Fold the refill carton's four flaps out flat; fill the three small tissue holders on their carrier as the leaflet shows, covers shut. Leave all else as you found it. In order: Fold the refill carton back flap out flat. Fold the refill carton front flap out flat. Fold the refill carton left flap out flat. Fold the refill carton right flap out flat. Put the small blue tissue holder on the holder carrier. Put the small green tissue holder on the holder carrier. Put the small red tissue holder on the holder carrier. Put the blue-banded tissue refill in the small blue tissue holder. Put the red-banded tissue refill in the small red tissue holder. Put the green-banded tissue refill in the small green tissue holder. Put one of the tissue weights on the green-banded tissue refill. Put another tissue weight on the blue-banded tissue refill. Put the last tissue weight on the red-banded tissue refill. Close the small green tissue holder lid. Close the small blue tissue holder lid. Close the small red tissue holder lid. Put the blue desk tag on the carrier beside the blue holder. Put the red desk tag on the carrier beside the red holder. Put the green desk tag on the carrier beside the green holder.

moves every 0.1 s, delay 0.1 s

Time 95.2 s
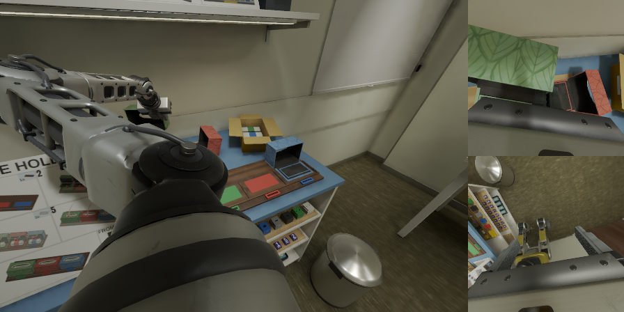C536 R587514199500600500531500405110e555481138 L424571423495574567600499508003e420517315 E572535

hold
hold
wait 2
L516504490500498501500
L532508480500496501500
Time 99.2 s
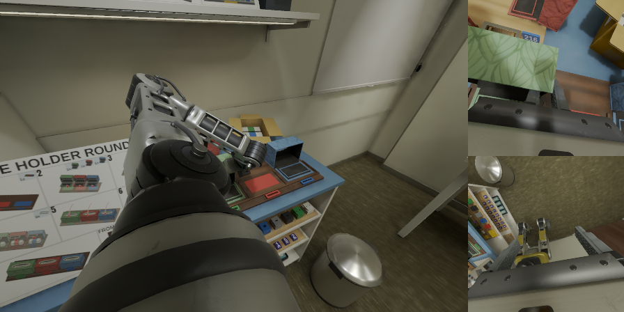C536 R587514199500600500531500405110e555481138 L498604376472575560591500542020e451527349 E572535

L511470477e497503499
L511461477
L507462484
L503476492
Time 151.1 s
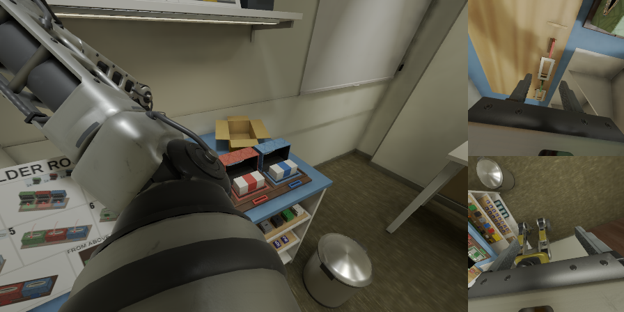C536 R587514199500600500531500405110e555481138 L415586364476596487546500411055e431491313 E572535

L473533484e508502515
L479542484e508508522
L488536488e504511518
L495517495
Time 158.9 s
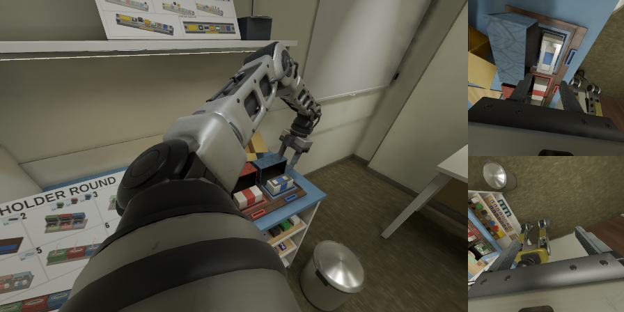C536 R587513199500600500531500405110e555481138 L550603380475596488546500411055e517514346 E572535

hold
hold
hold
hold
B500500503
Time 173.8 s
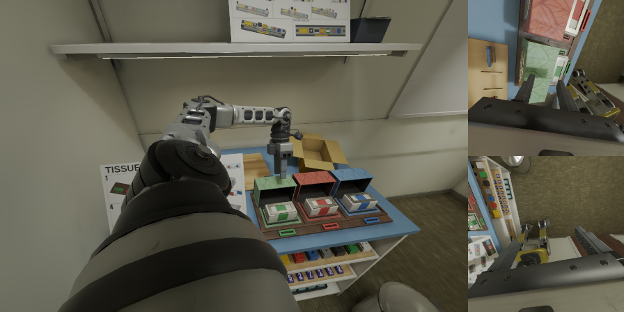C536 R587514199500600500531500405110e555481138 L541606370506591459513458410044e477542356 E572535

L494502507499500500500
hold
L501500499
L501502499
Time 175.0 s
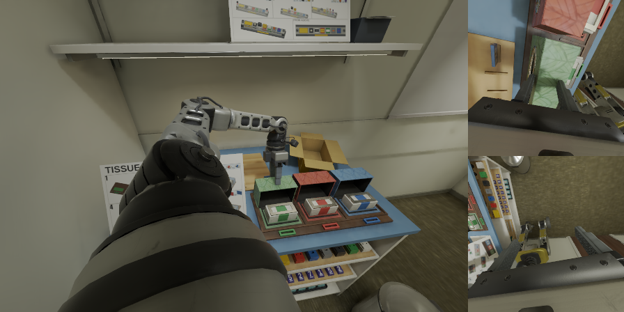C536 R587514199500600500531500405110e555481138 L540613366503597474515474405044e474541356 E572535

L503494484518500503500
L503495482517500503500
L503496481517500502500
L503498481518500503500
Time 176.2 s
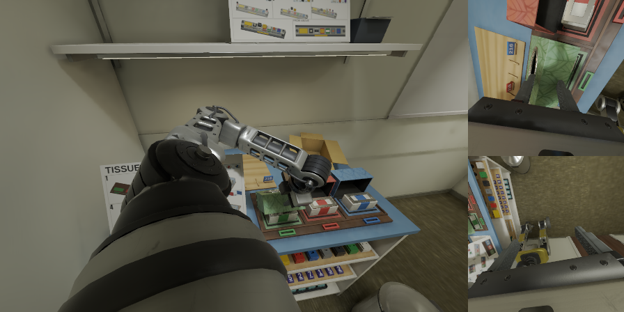C536 R587514199500600500531500405110e555481138 L544613346494590544514544411044e485548355 E572535

L502512485
L502512487
L502511490
L501509492
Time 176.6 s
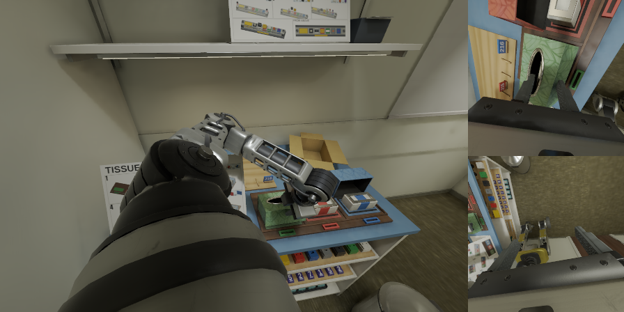C536 R587514199500600500531500405110e555481138 L544618340493590543513544411044e489552354 E572535

L501505494
L501501496
hold
hold
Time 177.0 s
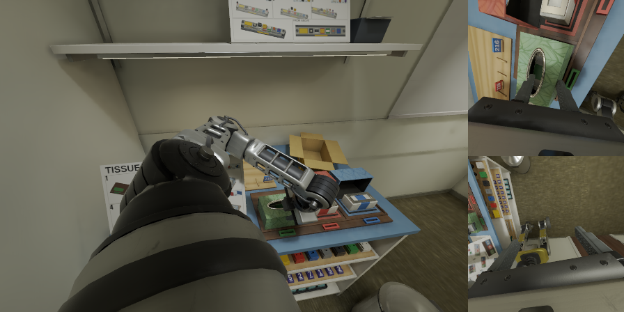C536 R587514199500600500531500405110e555481138 L545619338493590543513544411044e490554354 E572535

L500500500
hold
L500498500
L500486497
L501473494
L501466495
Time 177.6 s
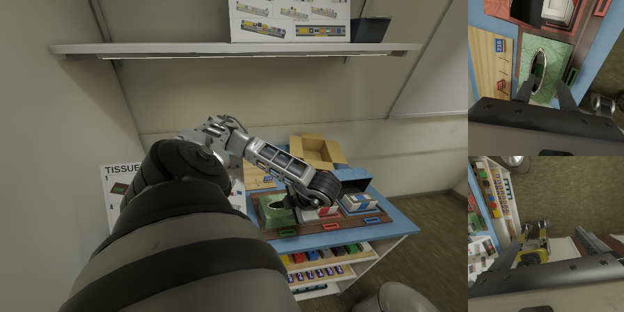C536 R587514199500600500531500405110e555481138 L545613337494590543513544411044e490552354 E572535

L500468498
L500481499
L500494500
hold
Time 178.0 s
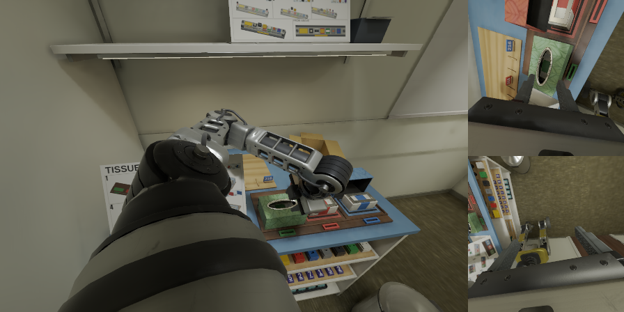C536 R587514199500600500531500405110e555481138 L545604336494590543513544411044e490550355 E572535

hold
L500500500 B505500498
B516500491
B531499482
B544499474
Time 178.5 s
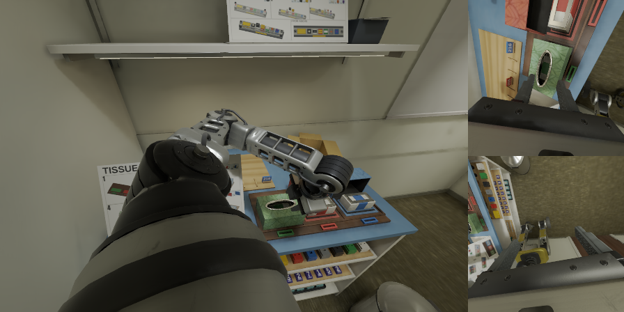C536 R587513199500600500531500405110e557481138 L545604336494590543513544411044e494550355 E572535

B552499470
B553499470
L500500500 B547499473
R499500499 B536499479
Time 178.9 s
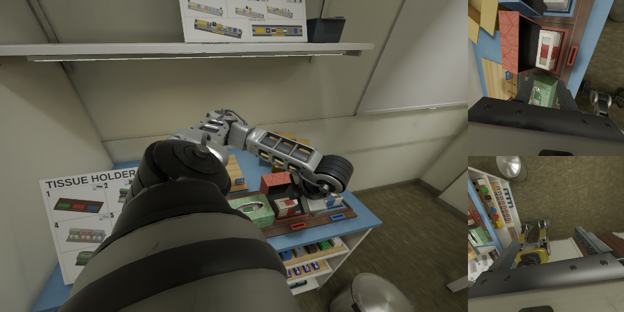C536 R587514199500600500531500405110e556481138 L545604336493590543513544411044e493550355 E572535

B520499488
hold
hold
hold
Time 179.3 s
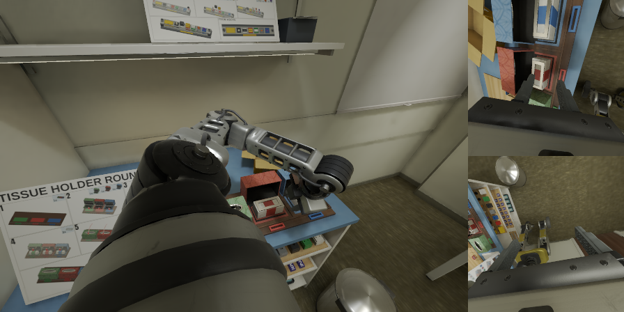C536 R587514199500600500531500405110e555481138 L545604336493590543513544411044e490550355 E572535

R501500501
hold
hold
hold
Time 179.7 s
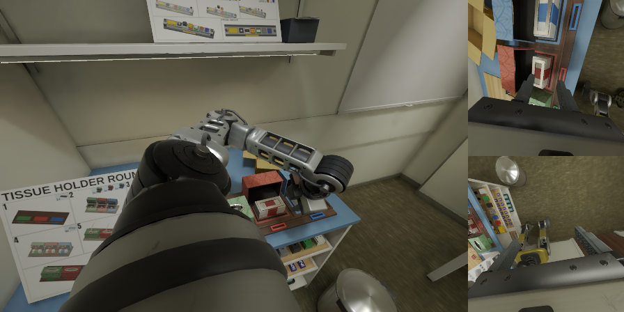C536 R587514199500600500531500405110e555481138 L545604336493590543513544411044e490550355 E572535

L508502519491499495500
L516503539482497490500
L519501548478497487500
L520500548478497486500
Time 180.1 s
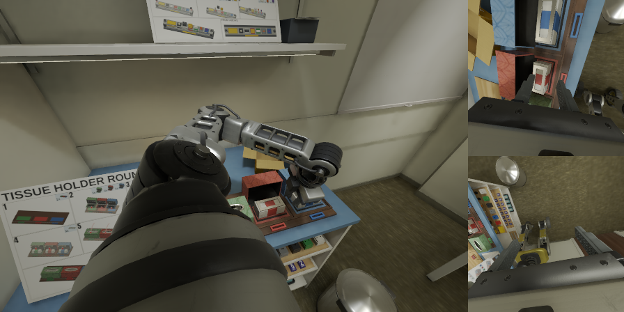C536 R587514199500600500531500405110e555481138 L549605347501596527519527406044e480544356 E572535

L520499548479497486500
L520499548479497486500
L520500548480497485500
L519502546481497485500
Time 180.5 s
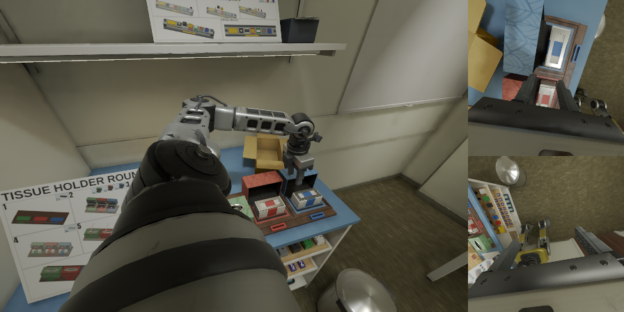C536 R587514199500600500531500405110e555481138 L558605367519598496525491404044e478542356 E572535

L517503539483497487500
L514503533486497490500
L513502530488498491500
L510502520492499493500
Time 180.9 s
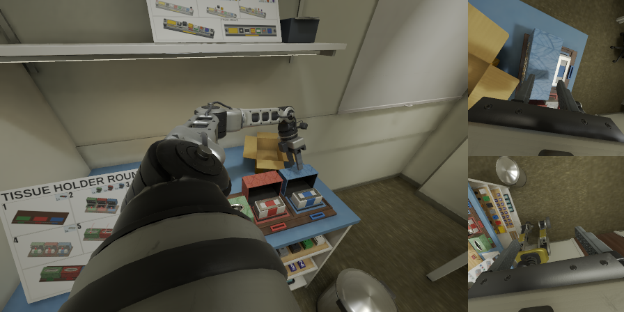C536 R587514199500600500531500405110e555481138 L565606384536589474525463411044e490549355 E572535

L504501508
hold
hold
hold
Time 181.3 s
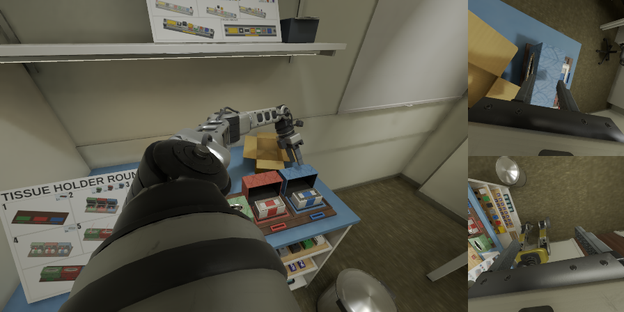C536 R587514199500600500531500405110e555481138 L567606387541586469524458413044e493550354 E572535

hold
hold
L499501500
hold
hold
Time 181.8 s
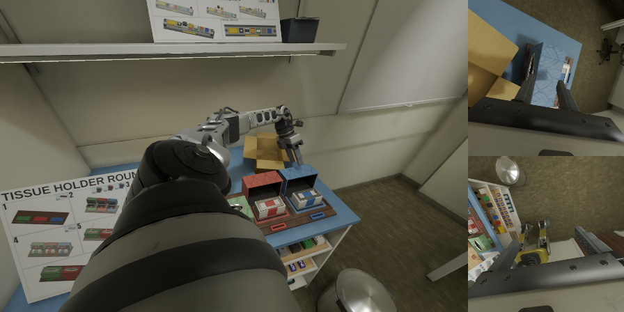C536 R587514199500600500531500405110e555481138 L566607387540586470524458413044e492550354 E572535

L500501499
L501508498
L502516497499500500500
L502518497
L501514497501500500500e500501500
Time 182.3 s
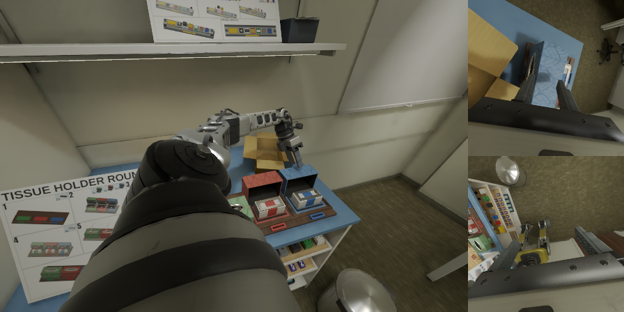C536 R587514199500600500531500405110e555481138 L567611387540586469524457413044e494552354 E572535

L502505493507499502500
L503497489513499504500
L503494485516500505500
L504493484517500505500
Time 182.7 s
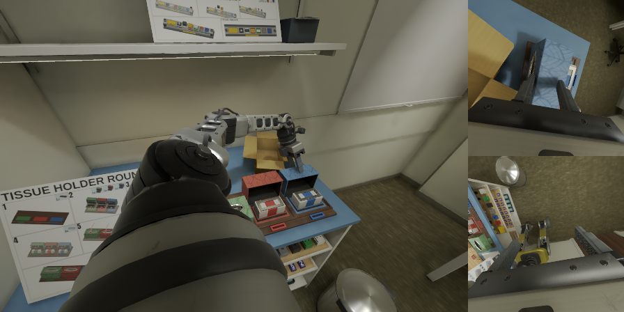C536 R587514199500600500531500405110e555481138 L568613383537591481526470408044e487548355 E572535

L505493483517500505500
L506495482517501505500
L506496481517501505500
L506498481517500505500
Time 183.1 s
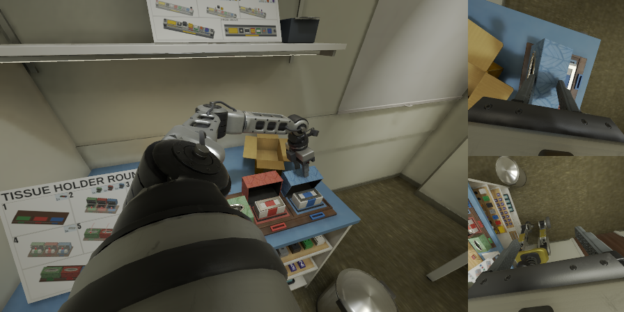C536 R587514199500600500531500405110e555481138 L570610375530595506527498404044e484545356 E572535

L505500482517500505500
L505501483517500505500
L505503484517500505500
L505504485517500504500
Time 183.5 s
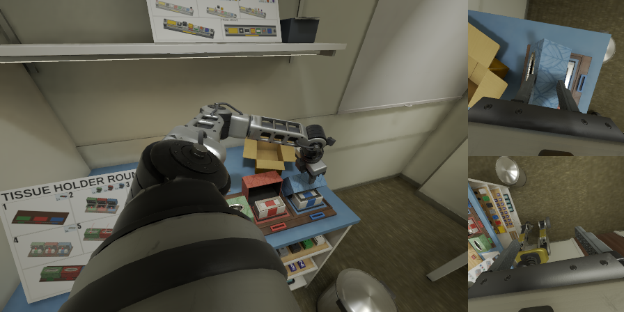C536 R587514199500600500531500405110e555481138 L572610368523592531526525407044e489547355 E572535

L504504488514500504500
L503504490510500503500
L503506489
L503510487
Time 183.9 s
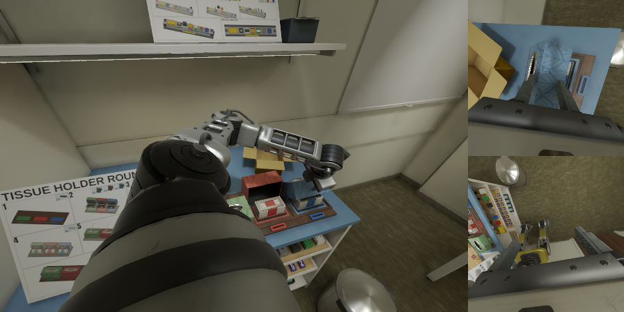C536 R587514199500600500531500405110e555481138 L574612362519586548524543413044e495551354 E572535

L503512486500500500500
L504512487
L503511490
L502509493
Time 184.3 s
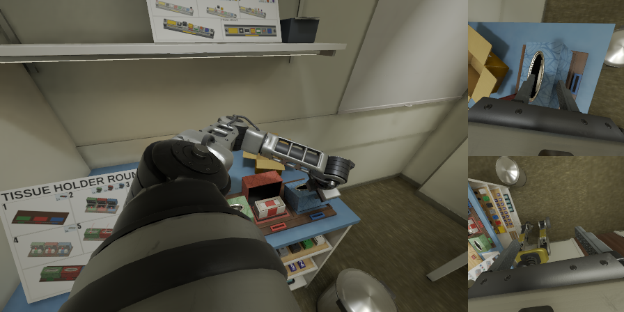C536 R587514199500600500531500405110e555481138 L575617356519586548524543413044e498554352 E572535

L501505495
L501502496
hold
hold
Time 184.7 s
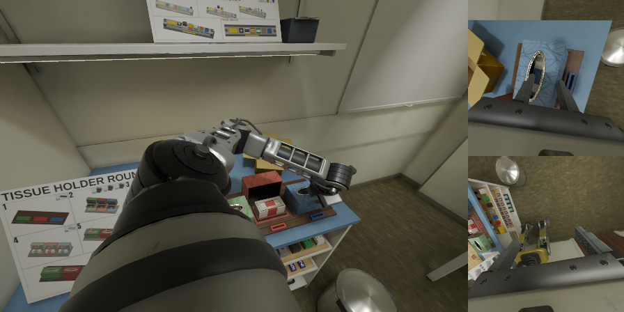C536 R587514199500600500531500405110e555481138 L576619354519586548524543413044e499555352 E572535

hold
L501482496
L499467495498500500500
L483471504490500501500
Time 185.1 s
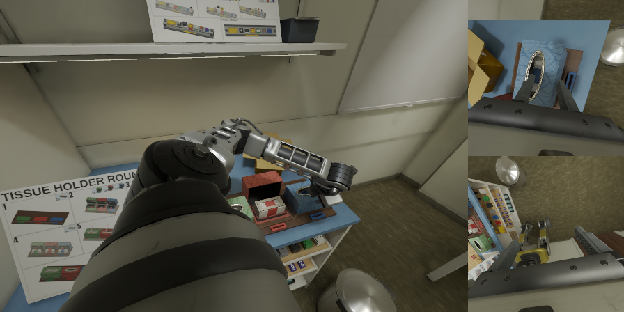C536 R587514199500600500531500405110e555481138 L576613353519586548524543413044e499553353 E572535

L464483516481500502500
L455490522476500502500
L454493521475500502500
L454495521475499502500
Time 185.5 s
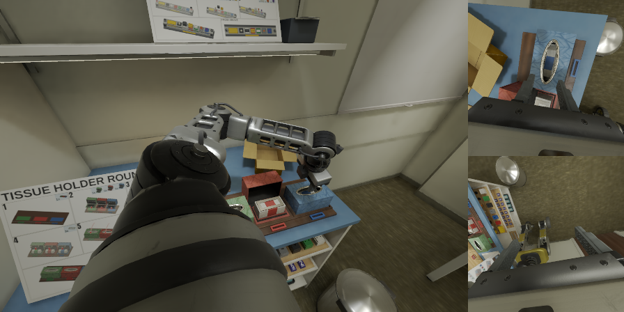C536 R587514199500600500531500405110e555481138 L561606360516596522524518404044e478542356 E572535

L454498521475499502500
L454501521474500502500
L454503521474500502500
L454505521475500502500
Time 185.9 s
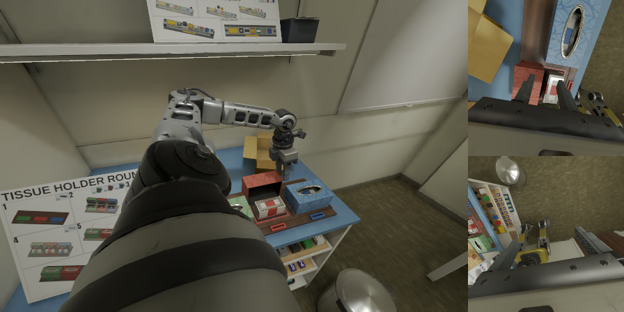C536 R587514199500600500531500405110e555481138 L541606369513598484524482405044e466535355 E572535

L458505519477500501500
L475503511486500500500
L492501503495500500500
hold
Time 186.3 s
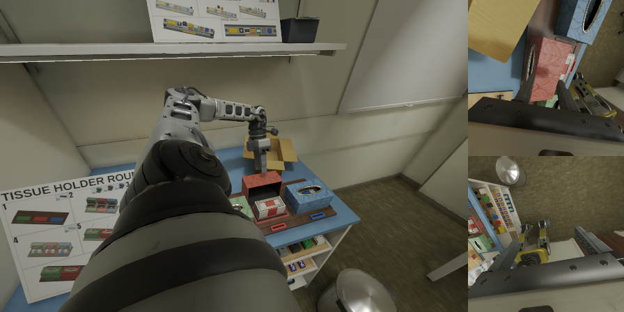C536 R587514199500600500531500405110e555481138 L527607376513590459525457413044e467536354 E572535

hold
hold
hold
L502509500501501501500
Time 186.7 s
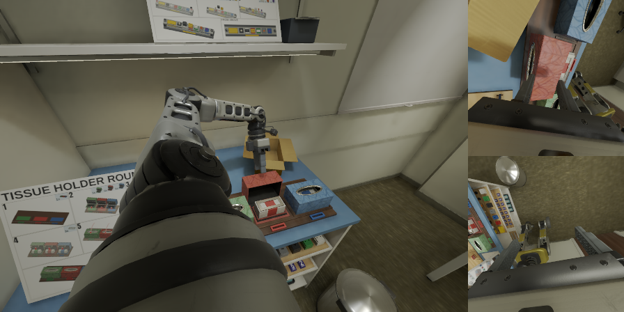C536 R587514199500600500531500405110e555481138 L526607376512590459525457413044e467536355 E572535

L503518500501502501500
L502520498
L500514497501500500500
L501505493507500502500
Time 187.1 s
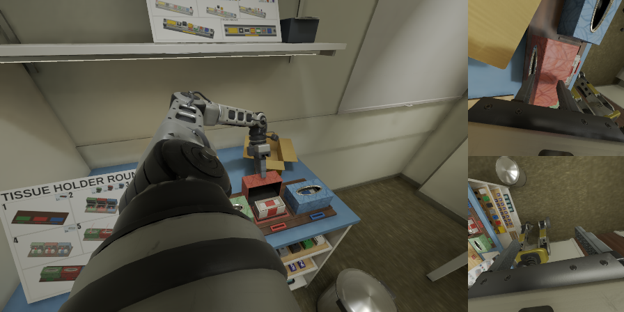C536 R587514199500600500531500405110e555481138 L527614375511591460524458412044e469538355 E572535

L503497489513500504500
L505493486516500504500
L505493485517500504500
L505494484517500505500
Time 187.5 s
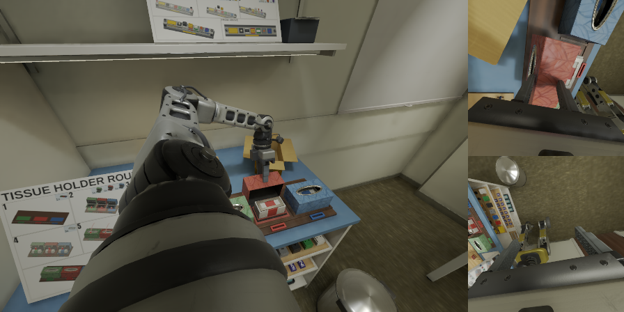C536 R587514199500600500531500405110e555481138 L529612370505598481526481405044e464533354 E572535

L505495482517500505500
L505496481517500505500
L505498482517500505500
L505500482517500505500
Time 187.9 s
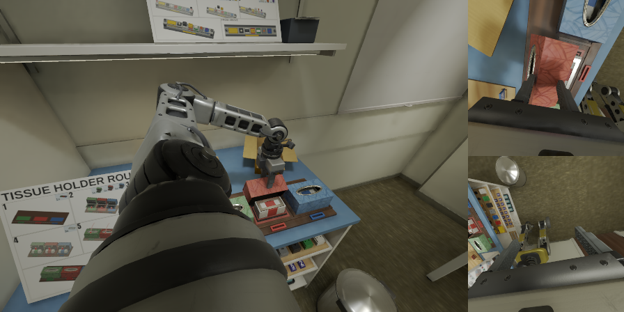C536 R587514199500600500531500405110e555481138 L531611362497600508526509404044e464533354 E572535

L505502483517500505500
L504503485517500505500
L504504486517500505500
L504503488514500504500e521514503
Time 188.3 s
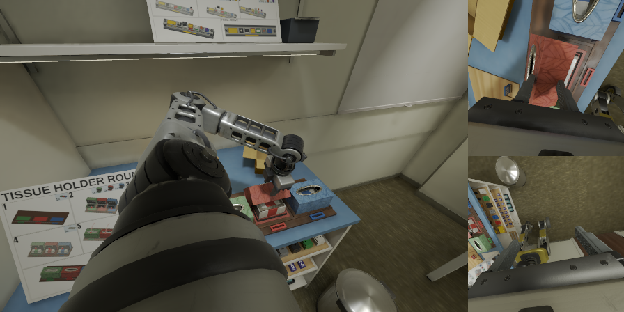C536 R587514199500600500531500405110e555481138 L533612355490594534524535410044e471540355 E572535

L503503490510500502500e517511501
L503506490505500501500e513510500
L503510487
L504511487
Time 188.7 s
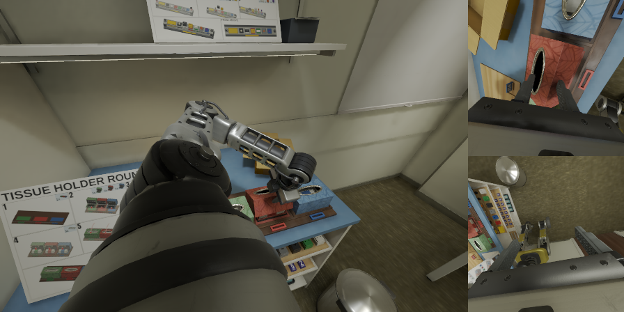C536 R587514199500600500531500405110e555481138 L534614350488590542524544413044e478545356 E572535

L503512487
L503512489
L502509492
L502505495
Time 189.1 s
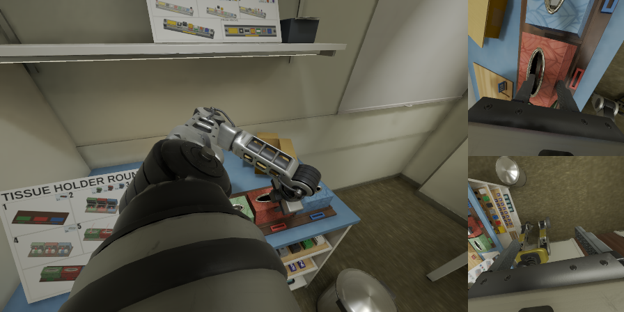C536 R587514199500600500531500405110e555481138 L535619345488590542523544413044e481549355 E572535

L501502496
hold
hold
hold
L501482497
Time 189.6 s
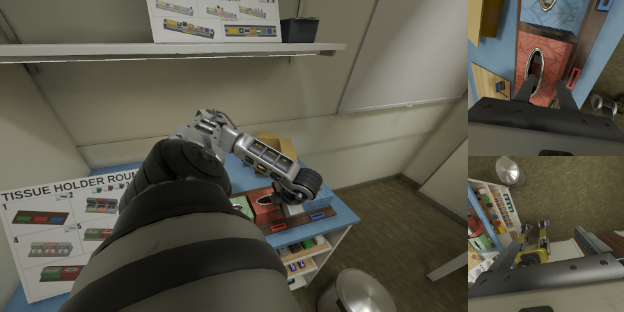C536 R587514199500600500531500405110e555481138 L536619344488590542523544413044e482549355 E572535

L499467496
L485476509496499499500
L468493526492499498500
L460501534490500497500
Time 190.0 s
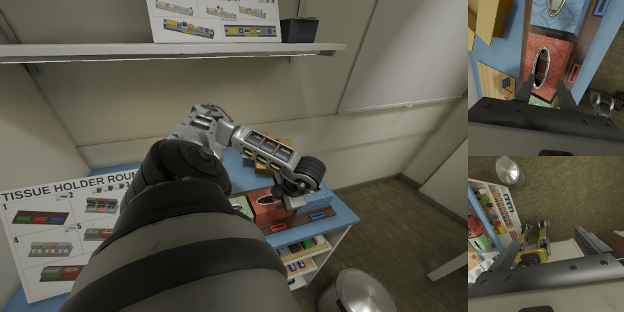C536 R587514199500600500531500405110e555481138 L531610346489592538525540412044e471540355 E572535

L459501535490500497500
L460500535490500497500
L460501534490500497488e464470481
L460504534490500497500
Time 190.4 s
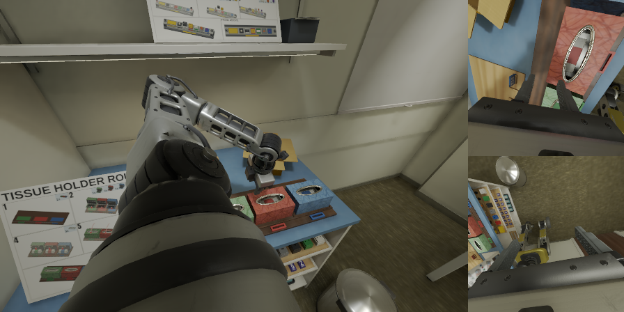C536 R587514199500600500531500405110e555481138 L514611362493597524526525407044e452523349 E572535

L461508534490500497478
L462515533491500498500
L463520532491500498500
L464524531491500498500
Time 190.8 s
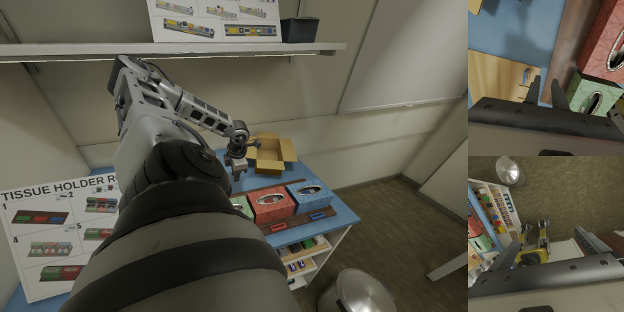C536 R587513199500600500531500405110e555481138 L497616376497600509527510404022e447519345 E572535

L467523528492500497500
L480514517
L494505506
hold
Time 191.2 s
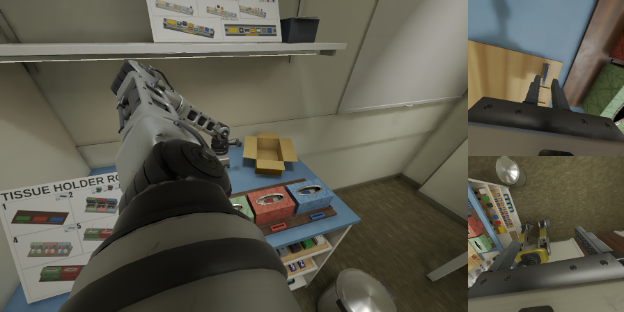C536 R587513199500600500531500405110e555481138 L486623386500600500528500404022e448521346 E572535

L500500499
hold
hold
L499509500
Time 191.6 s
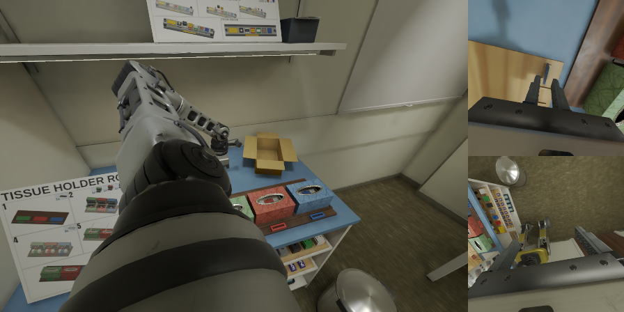C536 R587514199500600500531500405110e555481138 L486623386500600501527501404022e448521346 E572535

L498519500499499500500
L499524500
L500521500
L500512499
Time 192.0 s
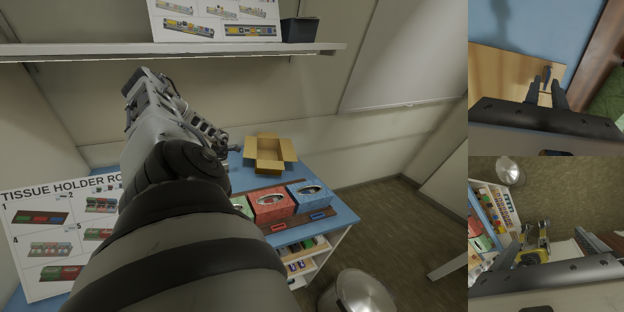C536 R587513199500600500531500405110e555481138 L485632386500600500528500404022e452525349 E572535

L500504500
hold
L500500500500500500478
hold
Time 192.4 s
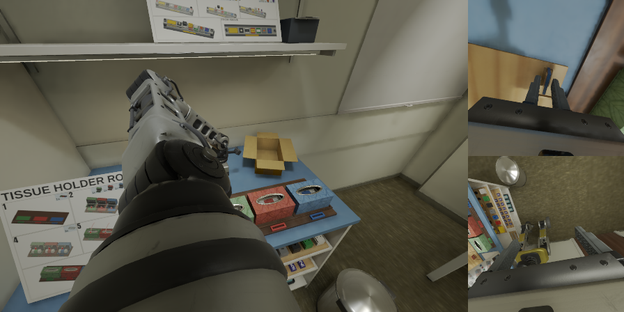C536 R587514199500600500531500405110e555481138 L485633386500600500528500404010e452526349 E572535

hold
hold
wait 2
L501493500
L501486500
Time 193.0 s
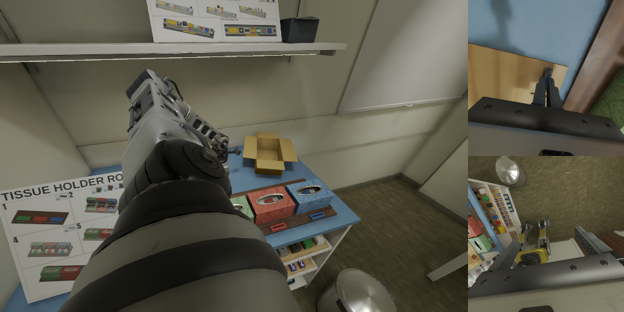C536 R587514199500600500531500405110e555481138 L485633386500600500528500404005e452525349 E572535

L500483500e490494494
L502482498
L516480487
L532478475
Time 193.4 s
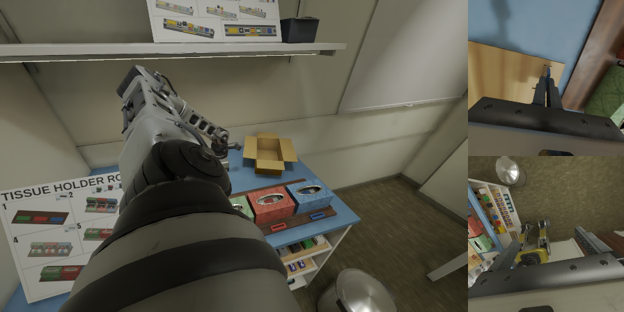C536 R587514199500600500531500405110e555481138 L487625385500600500528500404005e448522347 E572535

L539477470
L540477470
L539478470
L540478470
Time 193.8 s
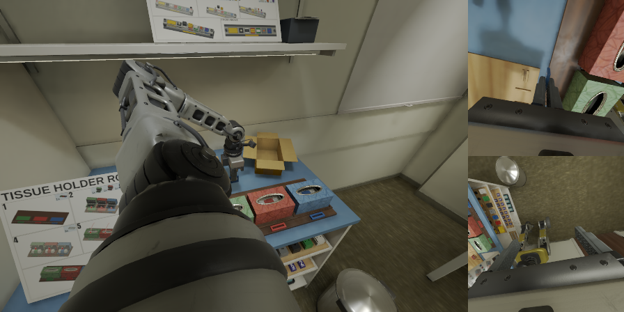C536 R587514199500600500531500405110e555481138 L503615372500600500528500404005e449521347 E572535

L542480470
L543484470
L545491471500501500500
L547496474
